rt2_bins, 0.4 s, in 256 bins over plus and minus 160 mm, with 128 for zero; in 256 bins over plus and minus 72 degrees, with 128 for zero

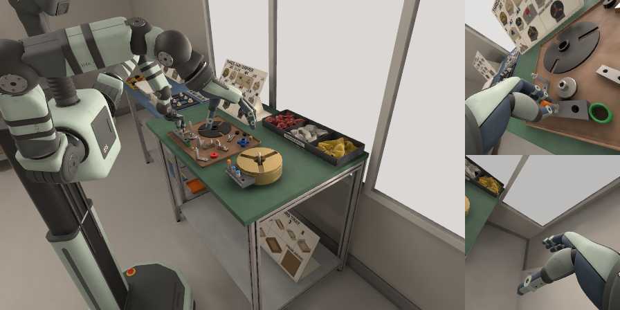R 525 -248 458, 0 0 -100, 100 0 0, 81, tips 13 -10 103, 18 89 104, 3 89 105, -11 90 102. L 283 518 57, 1 0 -100, -34 -94 0, 5, tips 13 -30 104, 19 -46 106, 5 -48 105, -8 -34 51. Base. Camera 515 -851 762, 1 84 -54, 100 -6 -7

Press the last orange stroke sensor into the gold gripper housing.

0 128 128 128 128 128 128 0 128 128 128 128 128 128 128 128 128 128 128 128 127 129 137 128 128 128 255 128 128 128 128 128 128 128 128 128 128 128 126 128 128 128
